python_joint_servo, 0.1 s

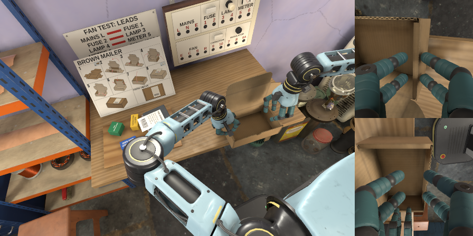R joints 90 56 -92 125 -89 79 75, 387 -137 914, 2 17 -99, -99 11 0, 26, tips 19 -21 131, 19 21 131, -19 22 131, -19 -22 131. L joints 92 33 -107 102 -80 57 147, 442 26 852, -4 -35 -94, 11 93 -35, 17, tips 19 17 131, 19 -16 130, -19 -17 130, -19 17 130. Torso joints 653. Base. Camera 110 311 1559, 56 -13 -82, -40 -91 -12
right.servo_j([1.566, 0.980, -1.599, 2.188, -1.548, 1.379, 1.317])
right.gripper.move(0.026)
right.move_thumb(0.019, -0.021, 0.131)
right.move_index(0.019, 0.021, 0.131)
right.move_middle(-0.019, 0.022, 0.131)
right.move_ring(-0.019, -0.022, 0.131)
left.servo_j([1.608, 0.584, -1.865, 1.775, -1.395, 0.990, 2.562])
left.gripper.move(0.017)
left.move_thumb(0.019, 0.017, 0.131)
left.move_index(0.019, -0.016, 0.130)
left.move_middle(-0.019, -0.017, 0.130)
left.move_ring(-0.019, 0.017, 0.130)
torso.move(0.653)
base.move(0.000, 0.000, 0.000)

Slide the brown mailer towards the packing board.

right.servo_j([1.566, 0.981, -1.599, 2.188, -1.548, 1.379, 1.316])
right.move_index(0.019, 0.022, 0.131)
right.move_middle(-0.019, 0.021, 0.131)
right.move_ring(-0.019, -0.021, 0.131)
left.servo_j([1.578, 0.572, -1.884, 1.758, -1.425, 0.961, 2.559])
left.gripper.move(0.020)
left.move_thumb(0.019, 0.019, 0.131)
left.move_index(0.019, -0.018, 0.131)
left.move_middle(-0.019, -0.019, 0.131)
left.move_ring(-0.019, 0.019, 0.131)
